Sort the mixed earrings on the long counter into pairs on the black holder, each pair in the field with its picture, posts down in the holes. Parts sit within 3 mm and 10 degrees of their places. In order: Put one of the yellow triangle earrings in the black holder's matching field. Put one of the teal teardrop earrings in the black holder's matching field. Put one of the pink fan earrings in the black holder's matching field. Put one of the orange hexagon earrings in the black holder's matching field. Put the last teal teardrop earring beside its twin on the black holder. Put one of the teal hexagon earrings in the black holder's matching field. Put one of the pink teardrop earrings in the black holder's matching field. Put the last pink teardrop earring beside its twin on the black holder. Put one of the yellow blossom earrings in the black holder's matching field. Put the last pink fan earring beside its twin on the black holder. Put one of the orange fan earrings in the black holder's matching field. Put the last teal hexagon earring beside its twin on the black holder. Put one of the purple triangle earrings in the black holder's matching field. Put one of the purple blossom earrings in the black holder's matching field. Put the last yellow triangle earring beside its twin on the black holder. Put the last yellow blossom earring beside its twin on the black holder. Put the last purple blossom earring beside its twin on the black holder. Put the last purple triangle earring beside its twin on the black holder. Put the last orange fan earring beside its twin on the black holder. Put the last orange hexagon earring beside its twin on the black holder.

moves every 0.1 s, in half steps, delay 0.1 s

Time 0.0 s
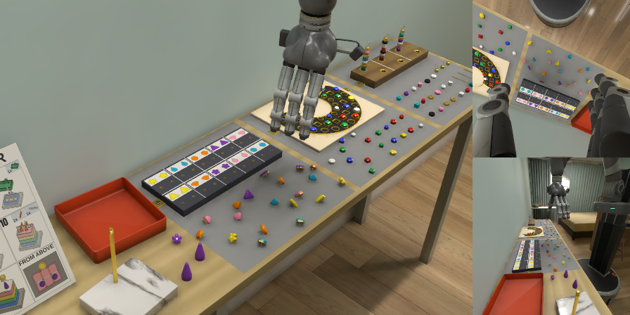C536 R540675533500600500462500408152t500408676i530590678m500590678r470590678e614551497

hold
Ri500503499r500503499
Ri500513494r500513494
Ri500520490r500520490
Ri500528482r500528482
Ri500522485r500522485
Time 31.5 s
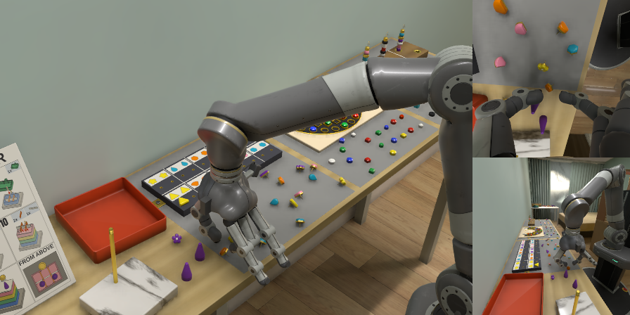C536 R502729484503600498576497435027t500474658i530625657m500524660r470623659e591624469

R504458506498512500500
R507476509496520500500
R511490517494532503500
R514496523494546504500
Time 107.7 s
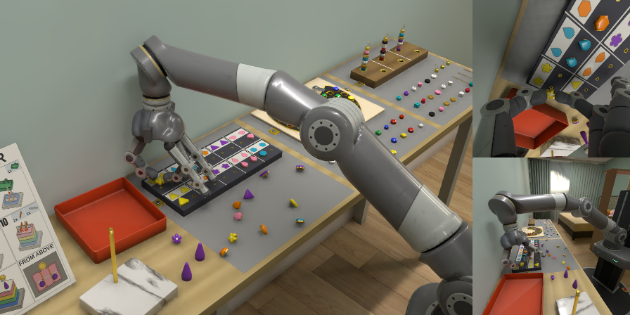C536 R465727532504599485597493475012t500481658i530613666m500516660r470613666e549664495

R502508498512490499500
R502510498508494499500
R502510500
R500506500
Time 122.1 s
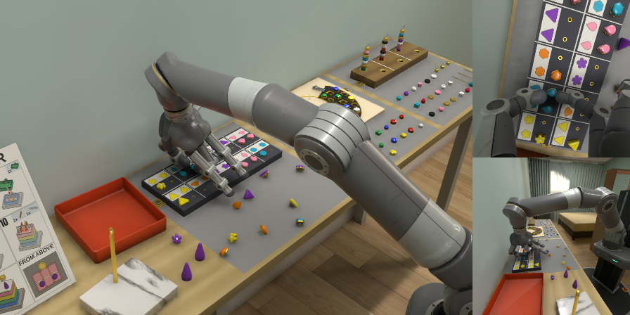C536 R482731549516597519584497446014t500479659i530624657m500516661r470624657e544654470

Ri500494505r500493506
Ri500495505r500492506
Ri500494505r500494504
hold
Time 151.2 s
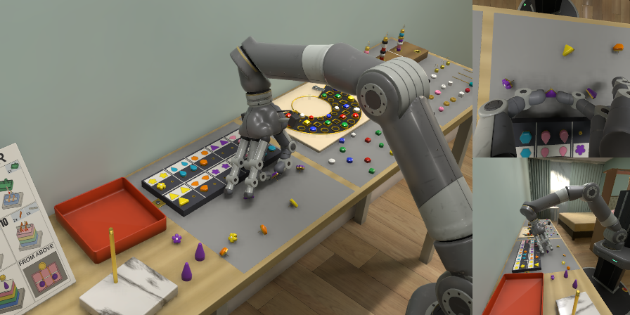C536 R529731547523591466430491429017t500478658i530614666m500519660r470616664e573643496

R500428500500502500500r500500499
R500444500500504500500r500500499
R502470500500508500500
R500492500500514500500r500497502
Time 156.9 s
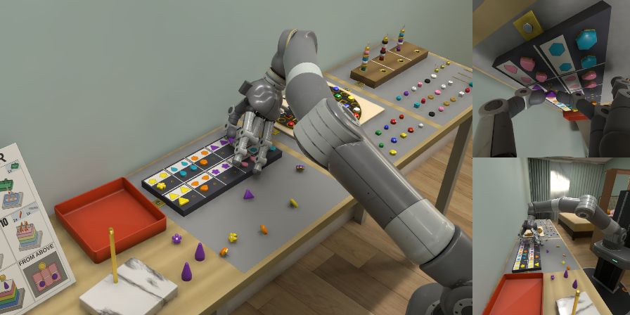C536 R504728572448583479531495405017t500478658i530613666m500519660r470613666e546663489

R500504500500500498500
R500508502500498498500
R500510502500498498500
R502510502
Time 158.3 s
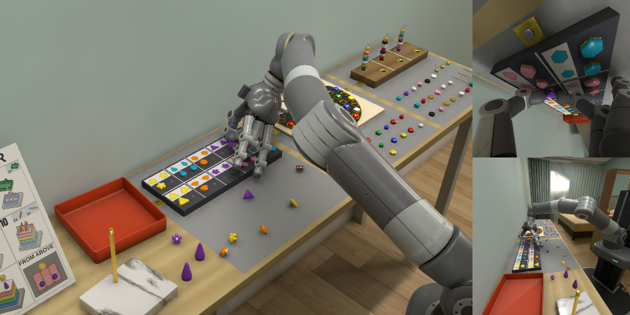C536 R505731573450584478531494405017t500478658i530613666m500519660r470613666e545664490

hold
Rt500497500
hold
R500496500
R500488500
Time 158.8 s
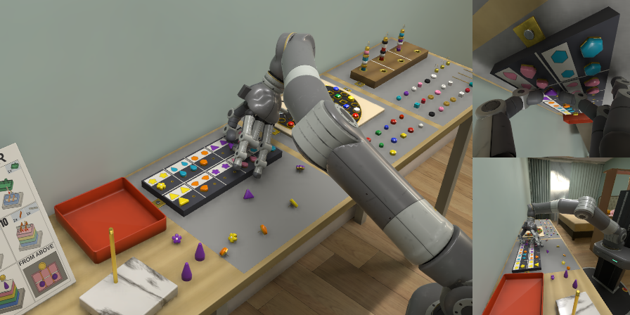C536 R505731573450584478531494405025t500474658i530613666m500523660r470613666e545664490

R504472500500496500500t500501500i500504497r500504497
R512452497502490498500i500508494r500508494
R531448489503476494500i500509493r500509493
R554464479507454487500i500507494r500508494
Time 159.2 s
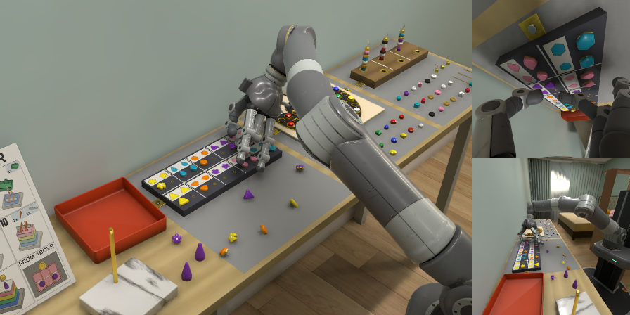C536 R506725573451584477535495406025t500474658i530616664m500523660r470616664e548661490

R572480476511438483500i500504496r500505496
R582490469515430483500i500503498
R587496466517426485500
R589500464519424486500
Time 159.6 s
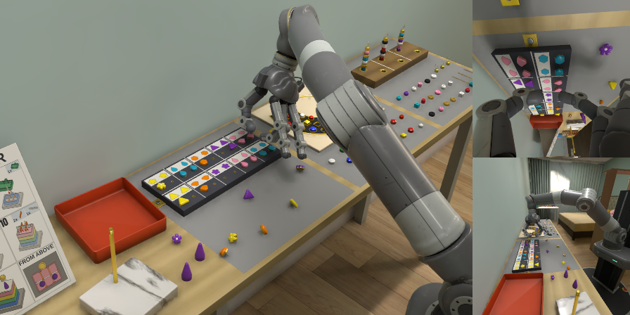C536 R521719567473591469570496429025t500475658i530624658m500523660r470624658e556653491

R585506467519426490500e518454448
R581514465519430492500e517454442
R564526472515446493500
R539532485510468495500
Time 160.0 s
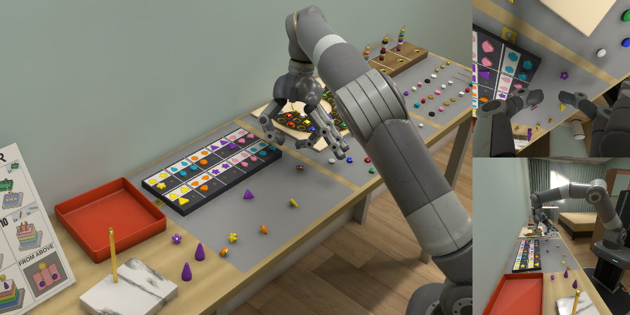C536 R541721560495597475597498477025t500475658i530625657m500523660r470624657e561642481

R517530492504484498500
R508518497
R502508498
hold
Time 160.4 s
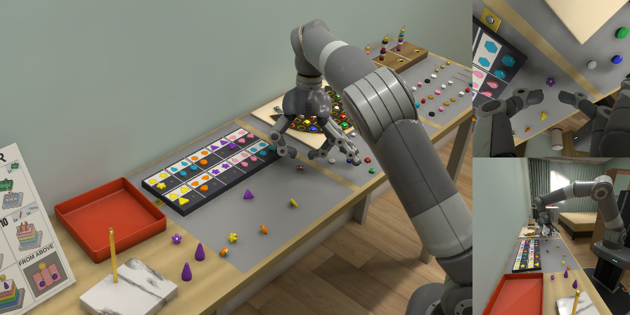C536 R547726558500598479600498492025t500475658i530625657m500523660r470624657e563640477

hold
hold
R500510502
R500520504502498500500
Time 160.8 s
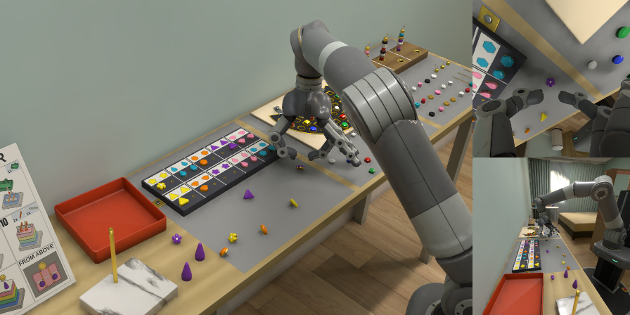C536 R547727558501598479600497492025t500475658i530625657m500523660r470624657e562640477

R500524502
R500522500
R500518502
R500512500
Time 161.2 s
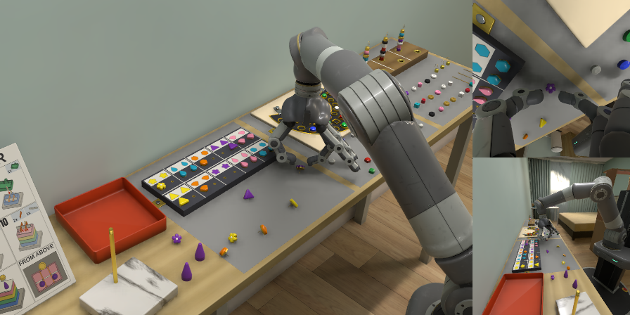C536 R547732558501598479600497493025t500475658i530625657m500523660r470624657e561641477

hold
R502502500
hold
hold
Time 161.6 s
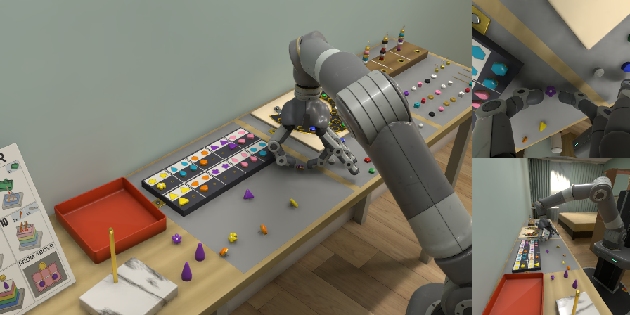C536 R547734558501598479600497493025t500475658i530625657m500523660r470624657e560642478

hold
Rt500505500m500495500
hold
Rm500495500
Rt500504500m500494500
Rm500495500
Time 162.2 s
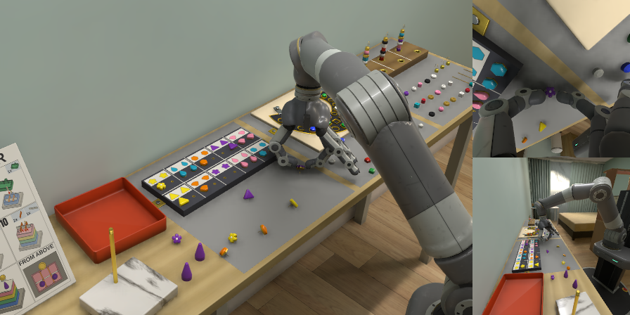C536 R547734558501598479600497493016t500479658i530625657m500518660r470624657e560642478

Rt500503500m500495500
Rt500500499m500498498
Ri500497503m500497498r500496504
Ri500495504r500494505
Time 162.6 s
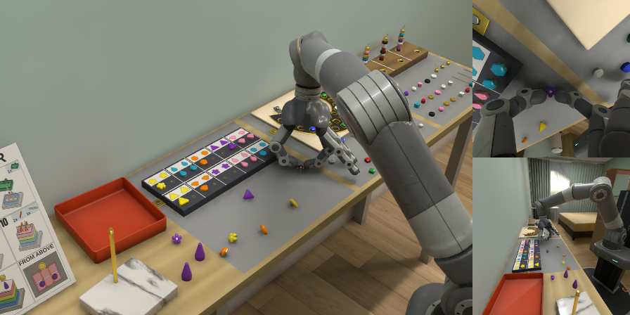C536 R547734558501598480600497493013t500480659i530625657m500516661r470624657e560642478

Ri500495504m500498499r500494505
Rt500502499i500496503m500497499
Ri500495504r500496503
R500494500i500494504r500496503
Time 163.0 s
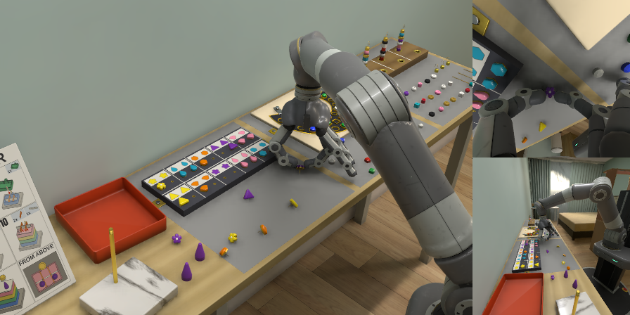C536 R547734558501598479600497493013t500479658i530619662m500515660r470618662e560642478

R500484500
R494464499504498500500i500497502r500497502
R481440494510496499500
R459438485524494498500e521464440
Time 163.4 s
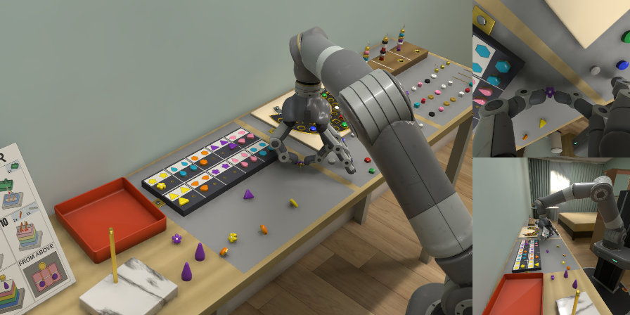C536 R546730558501598481600498493013t500479658i530613666m500515660r470615665e562640476

R434458478542490494500e535452413
R419478473552486494500e546450408
R419492473552486498500e549460421
R426500476548486500500e541472436
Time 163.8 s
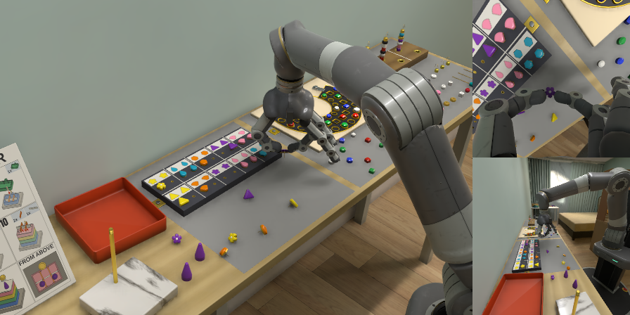C536 R533720554505600509600495500013t500479658i530613666m500515660r470613666e569631460

R426506476548486500500e521484438
R424512474548486502500
R424518474548486502500
R438524479540488503500
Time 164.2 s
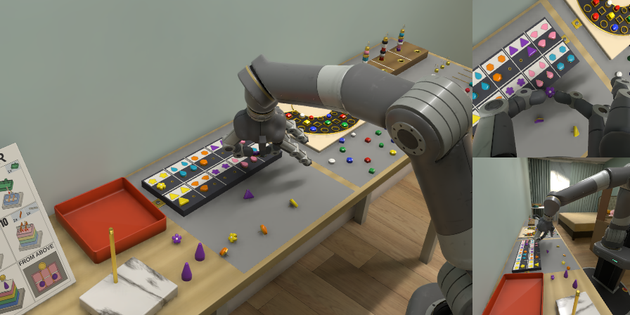C536 R517720550501590544599494509013t500479658i530613666m500515660r470613666e574627446

R456532484528492502500
R477528492516496501500
R492518497508498501500
R500510500
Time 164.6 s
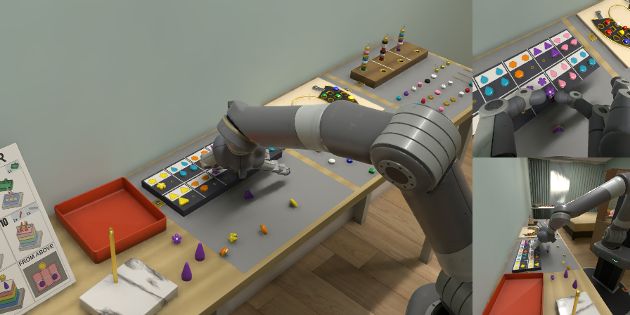C536 R506726547497578563599493514013t500479658i530613666m500515660r470613666e566632434

hold
hold
hold
R506504503498500504500
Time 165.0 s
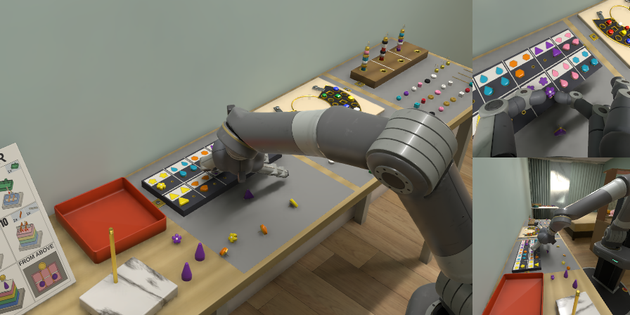C536 R506727547496577564599493514013t500479658i530613666m500515660r470613666e565632433

R508508505497500510500
R506510503497500508500
R502510502499498506500
R502512500
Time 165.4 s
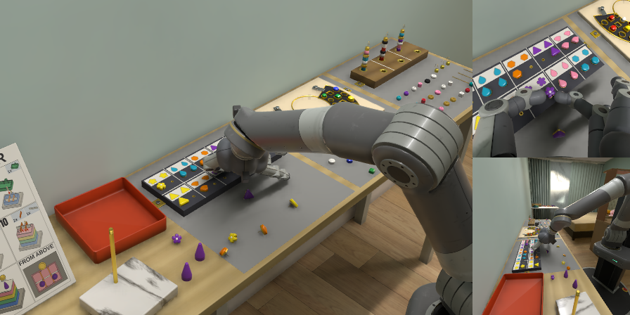C536 R507729548493578562599498514013t500479658i530613666m500515660r470613666e567631435

R502508502
hold
R500500500
hold
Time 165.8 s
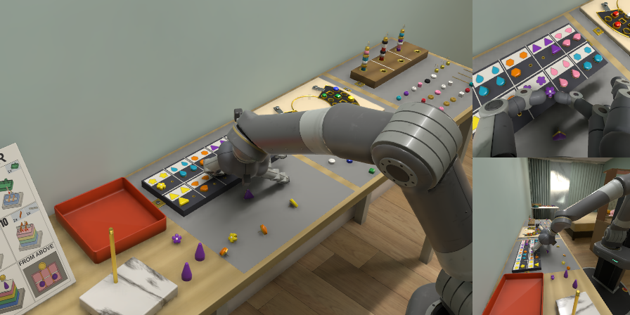C536 R507731548491578562599500515013t500479658i530613666m500515660r470613666e567631435

hold
Rm500498499
Rt500501500m500499500
Rt500499500m500501500
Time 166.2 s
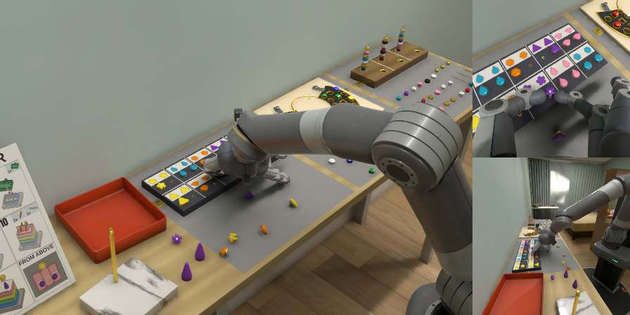C536 R507730548491578562599500515013t500479658i530613666m500515660r470613666e567631435

Rt500497500m500502500
Rt500496500m500504500
Rt500495500m500505500
Rt500496500i500506496m500508500r500505496
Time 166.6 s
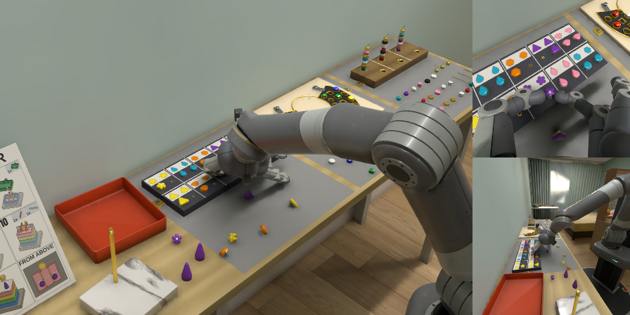C536 R507730548491578562599500515017t500477658i530613666m500517661r470613666e567631435

Ri500508494r500508494
Rt500499500i500509493r500509493
Ri500506495r500507495
Ri500504496
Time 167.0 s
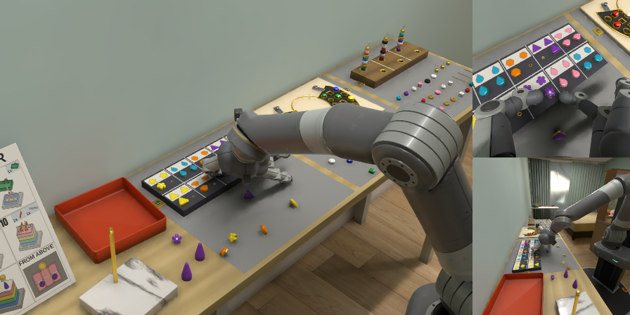C536 R507730548491578562599500515027t500474658i530620661m500524661r470620661e567631435

R500492500i500502498r500502498
R500482500
R502462500498498500500r500503498
R506450497498492498500r500504496
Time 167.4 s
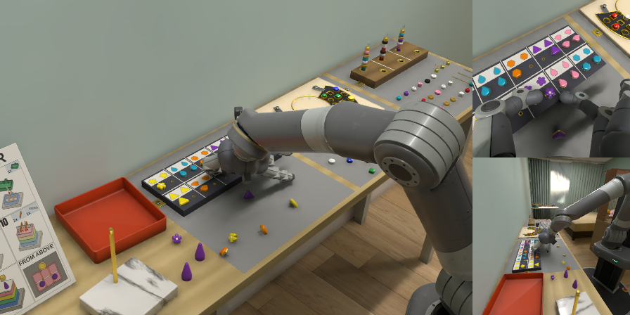C536 R507729548491578562599500515028t500473658i530624657m500525661r470622660e568630435

R517458490498478498500r500503497
R525476486496464496500
R533488483494454497500
R535496481494448497500
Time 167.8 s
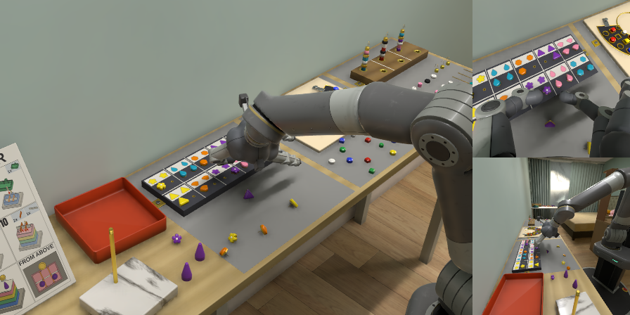C536 R511720546483579558595498531028t500473658i530624657m500525661r470625657e583623440

R534500479494448495500
R531500481496450494500
R529498481496452494500
R529498481496454494500
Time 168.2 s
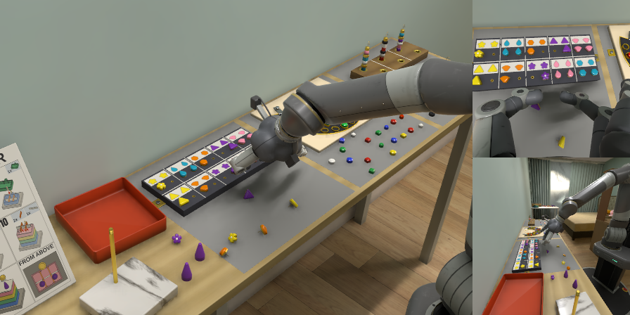C536 R517720541465582544576497565028t500473658i530624657m500525661r470625657e607618451

R533500481497452492500e567504532
R535498481497446492500e578508547
R536500481497444492500e579514555
R534502479499446490500e575520556
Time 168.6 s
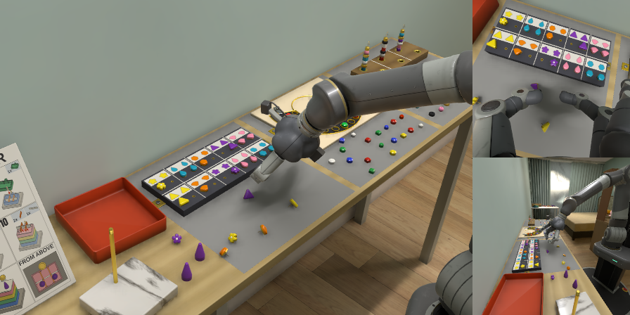C536 R524719536455585527545495589028t500473658i530624657m500525661r470625657e623619459

R532500479499446490500e554518542
R533498481499446492500e522508518
R532500479501442492500e504502504
R534502477503440492500e498500504
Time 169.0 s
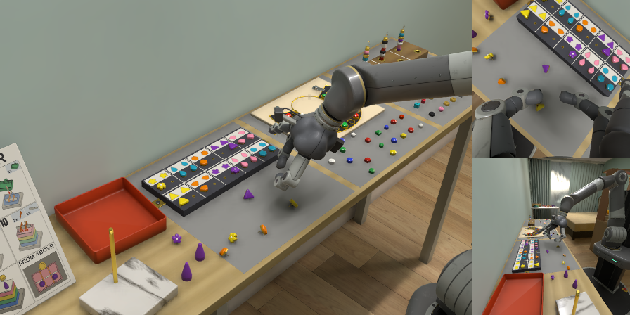C536 R532720531453588508504493600028t500473658i530624657m500525661r470625657e635622468

R531510481503446492500e495500508
R527522484503456494500e489500513
R517534487502470496500e483498510
R509538493502484496500e474498506
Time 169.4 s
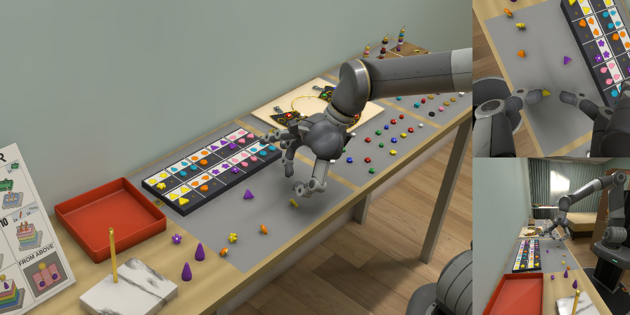C536 R539722527458590492464491593028t500473658i530624657m500525661r470625657e634622470

R504532498e476498502
R500518500500500500500e482496498
Re490498497
R500502500
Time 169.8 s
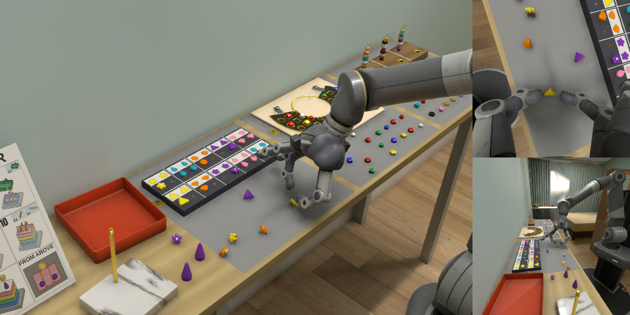C536 R540729526460591489457491590028t500473658i530624657m500525661r470625657e630622470

hold
hold
R500510500e494500503
R500520500e491500507
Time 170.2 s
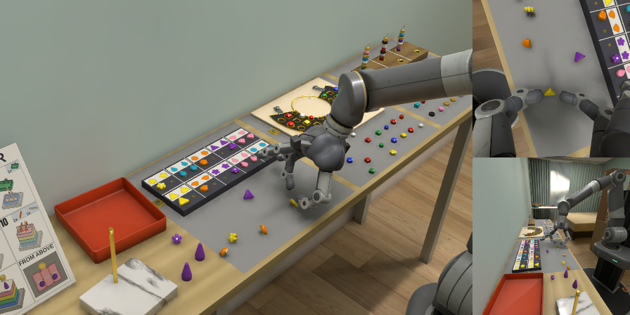C536 R540729526460591490457491590028t500473658i530624657m500525661r470625657e630622470

R500524500e491500509
R500522502e491502509
R500516502e490500503
R500510500e490498499
